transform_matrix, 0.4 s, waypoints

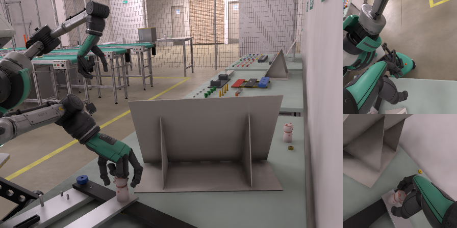R 461 -174 89, 0 0 -100, 97 -23 0, 54, tips 15 12 125, 23 82 125, 6 81 126, -10 40 66, -22 40 59. L 383 281 306, 35 2 -94, 93 5 35, 45, tips 15 -16 124, 24 -77 125, 6 -76 125, -10 -40 66, -21 -40 59. Base. Camera 526 -878 463, 10 95 -29, 99 -12 -6
right matrix: 0.229 0.973 0.002 0.461 0.973 -0.229 0.004 -0.174 0.004 0.002 -1.000 0.089; gripper: 0.054; thumb: 0.015 0.012 0.125; index: 0.023 0.082 0.125; middle: 0.006 0.081 0.126; ring: -0.010 0.040 0.066; little: -0.022 0.040 0.059
left matrix: -0.052 0.934 0.353 0.383 0.999 0.049 0.016 0.281 -0.002 0.353 -0.936 0.306; gripper: 0.045; thumb: 0.015 -0.016 0.124; index: 0.024 -0.077 0.125; middle: 0.006 -0.076 0.125; ring: -0.010 -0.040 0.066; little: -0.021 -0.040 0.059
base: 0.000 0.000 0.000

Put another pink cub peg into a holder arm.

right matrix: 0.227 0.974 0.002 0.496 0.974 -0.227 0.003 -0.170 0.003 0.001 -1.000 0.194; thumb: 0.014 0.012 0.125; index: 0.024 0.082 0.125; middle: 0.006 0.082 0.126; ring: -0.010 0.041 0.065; little: -0.021 0.040 0.059
left matrix: -0.052 0.934 0.353 0.382 0.999 0.049 0.016 0.281 -0.003 0.353 -0.936 0.306
